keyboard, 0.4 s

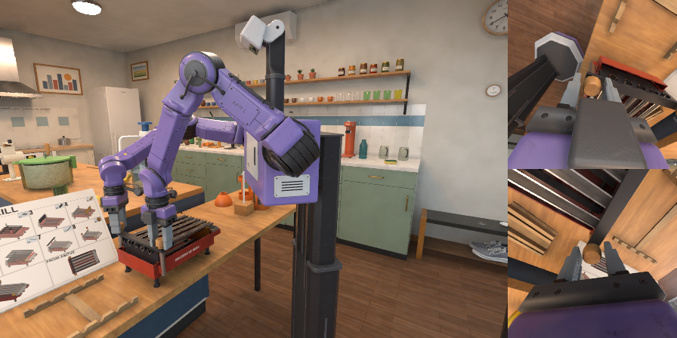R -480 380 864, 0 100 0, 11 0 -99, 42. L -289 381 743, 0 100 0, -92 0 39, 42. Base. Camera 540, 0 20 98, 100 1 0

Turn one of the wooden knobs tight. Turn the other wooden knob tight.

R> e35 x17 L> e35 x17
